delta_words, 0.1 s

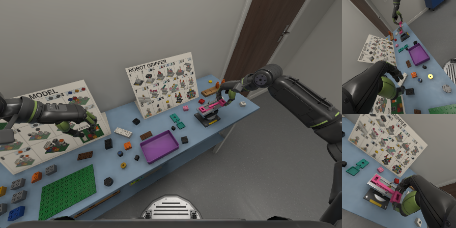R 264 421 456, 0 100 0, -47 0 88, 27, tips 15 26 124, 24 68 125, 6 68 125, -10 43 56, -22 42 51. L -299 364 234, -1 100 0, -77 0 -64, 17, tips 15 -31 124, 24 -63 125, 7 -63 125, -10 -40 66, -21 -39 59. Base. Head 0 49. Camera 1403, 0 75 66, 100 0 0

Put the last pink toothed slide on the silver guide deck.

R right 15 down 7 away 45 ccw 2 close 15t503526491i498486496m500487495r500500500l500500500 L left 1 down 1 away 1 close 1t500500500i500500500m500500500r500500500l500500500 E500500
